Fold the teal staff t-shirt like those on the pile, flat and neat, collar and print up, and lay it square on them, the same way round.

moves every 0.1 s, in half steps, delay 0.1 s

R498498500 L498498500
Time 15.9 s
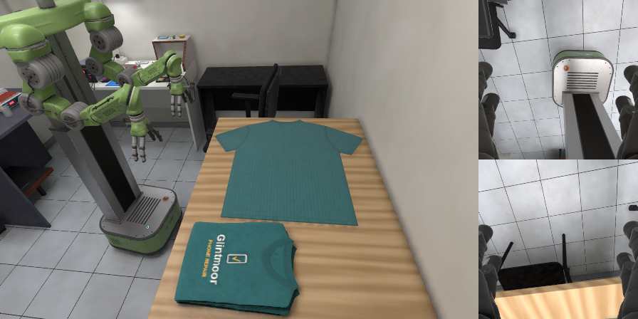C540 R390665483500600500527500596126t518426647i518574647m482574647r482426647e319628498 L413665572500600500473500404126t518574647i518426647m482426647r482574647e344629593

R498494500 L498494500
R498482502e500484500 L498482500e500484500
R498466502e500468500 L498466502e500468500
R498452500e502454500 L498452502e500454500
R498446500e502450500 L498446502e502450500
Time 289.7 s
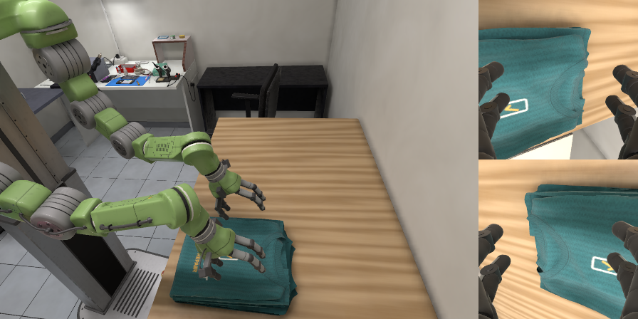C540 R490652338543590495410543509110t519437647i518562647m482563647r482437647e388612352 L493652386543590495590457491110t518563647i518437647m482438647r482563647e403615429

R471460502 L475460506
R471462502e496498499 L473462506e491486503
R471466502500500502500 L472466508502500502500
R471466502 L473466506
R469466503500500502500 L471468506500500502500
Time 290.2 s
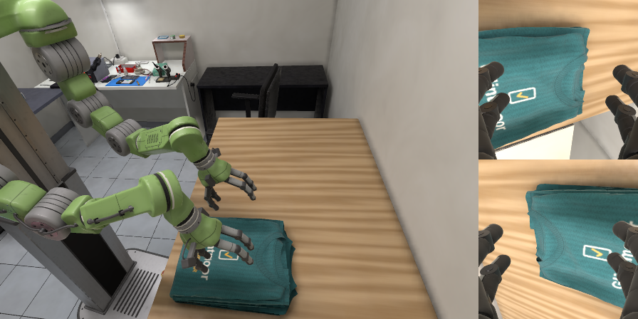C540 R482641338542591496410542509110t519437647i518563647m482563647r482437647e385612352 L486641387542591496590458490110t518563647i518437647m482437647r482563647e400613430

R467466503 L469466505500500502500
R465466503499500504500 L469468507
R463468504 L469468507502500502500
R463468504 L467470507
R463470504502500502500 L465468507
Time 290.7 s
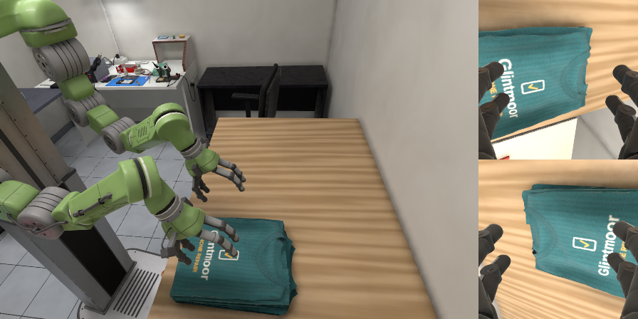C540 R473633339540591496409541509110t519437647i518563647m482563647r482437647e380612353 L478633389540591496591459490110t518563647i518437647m482437647r482563647e397611431

R461470504 L465470507500500502500
R459470506 L463470506499500504500
R457472506500500502500 L462472508
R457472506499500504500 L460472508502500502500
R457474506 L460474508
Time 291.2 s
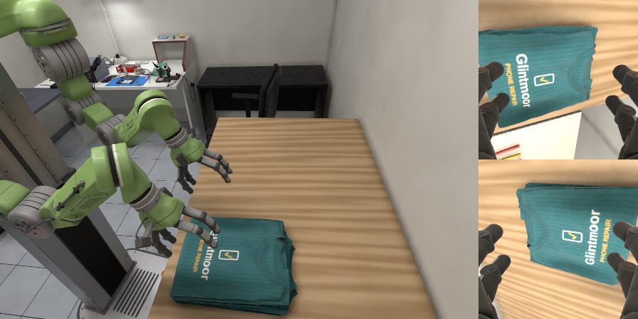C540 R463626340539592496409539509110t519437647i518563647m482563647r482437647e375611353 L469626390539592496591461490110t518563647i518437647m482437647r482563647e392609433

R454474507 L460474508
R452476507 L458474508500500502500
R451476505499500504500 L456476509499500504500
R455478505 L458480508
R471486504 L473486504
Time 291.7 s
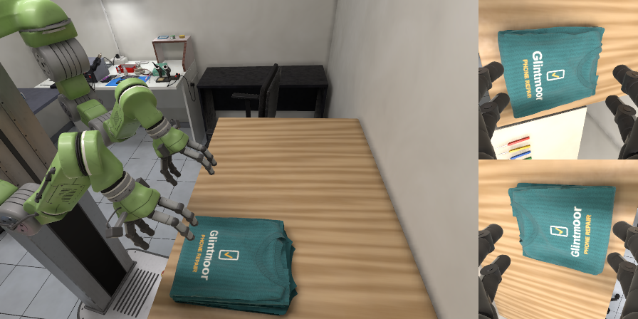C540 R451620341538592496408538509110t519437647i518563647m482563647r482437647e367609354 L458620392538593495592462490110t518563647i518437647m482437647r482563647e386606436

hold
hold
hold
hold
R495498503
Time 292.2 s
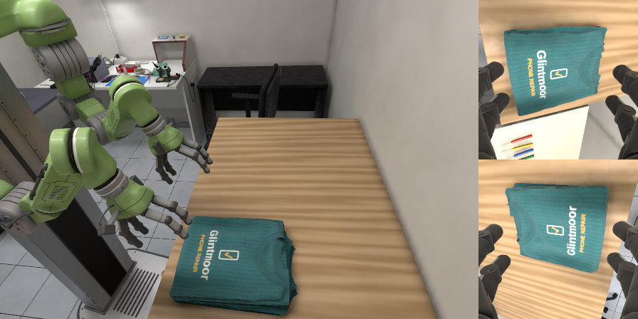C540 R450619341537593496408537509110t519437647i518563647m482563647r482437647e367608354 L458619392537593496592463490110t518563647i518437647m482437647r482563647e386606436

Re494486501 L493498503
hold
hold
L500500502
hold
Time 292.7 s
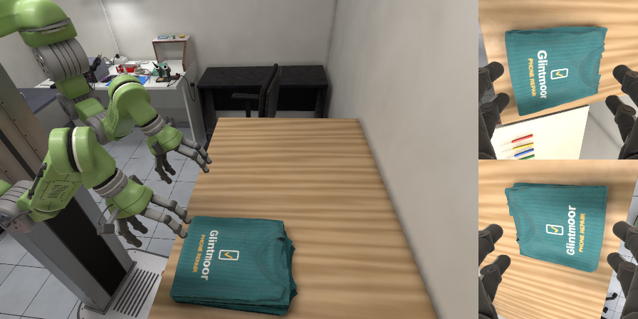C540 R449619341537593496408537509110t519437647i518563647m482563647r482437647e366608355 L457619393537593496592463490110t518563647i518437647m482437647r482563647e385606436

R500498500
hold
hold
hold
hold
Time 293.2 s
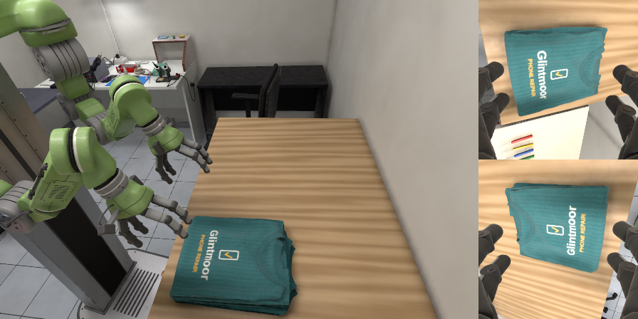C540 R450619341537593496408537509110t519437647i518563647m482563647r482437647e366608355 L457619393537593496592463490110t518563647i518437647m482437647r482563647e385606436

hold
hold
hold
hold
hold
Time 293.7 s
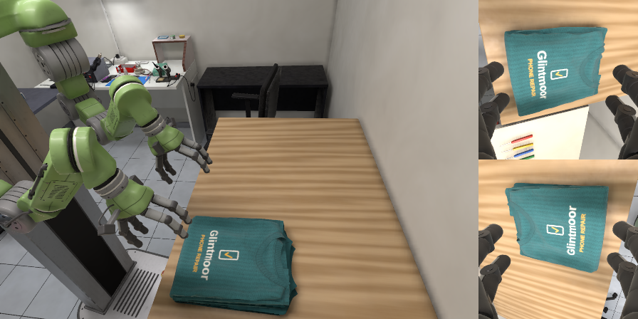C540 R450619341537593496408537509110t519437647i518563647m482563647r482437647e366608355 L457619393537593496592463490110t518563647i518437647m482437647r482563647e385606436

hold
hold
hold
hold
hold
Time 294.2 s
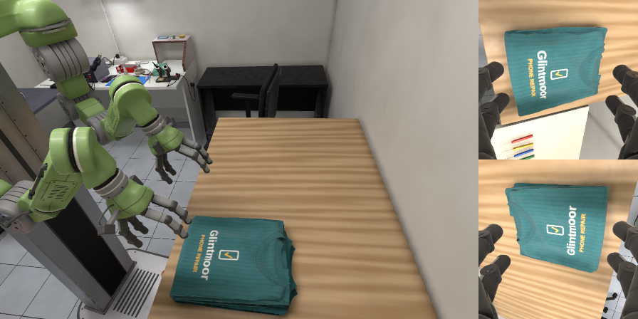C540 R450619341537593496408537509110t519437647i518563647m482563647r482437647e366608355 L457619393537593496592463490110t518563647i518437647m482437647r482563647e385606436

done
